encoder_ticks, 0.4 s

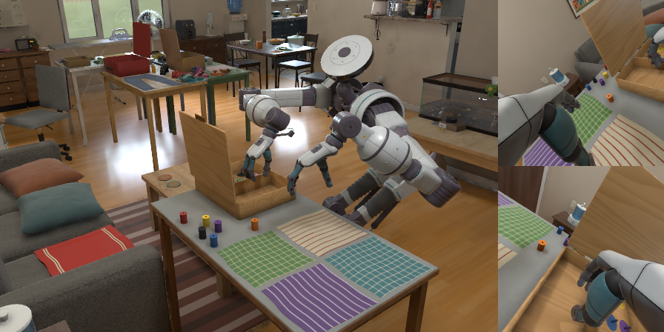R joints 128 10 -87 105 56 -85 78, 674 240 121, -1 0 -100, 95 30 -1, 42, tips 21 27 153, 30 89 155, 5 89 154. L joints 30 72 40 114 76 -91 12, 583 594 220, 0 0 -100, -100 0 0, 119, tips 21 13 152, 30 -130 154, 6 -130 154. Torso joints 264. Base. Camera 1130 1917 915, -22 -89 -40, -97 25 -3
3506,2158,1061,3244,2690,1076,2941,42,21,27,153,30,89,155,5,89,154,2386,2869,2508,3349,2915,1017,2186,119,21,13,152,30,-130,154,6,-130,154,264,0,0,2048

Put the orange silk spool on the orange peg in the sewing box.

3512,2026,1057,3102,2680,1068,2963,44,21,25,153,30,91,155,5,90,154,2387,2869,2509,3348,2917,1017,2186,119,21,13,152,30,-130,154,6,-130,154,262,0,0,2048
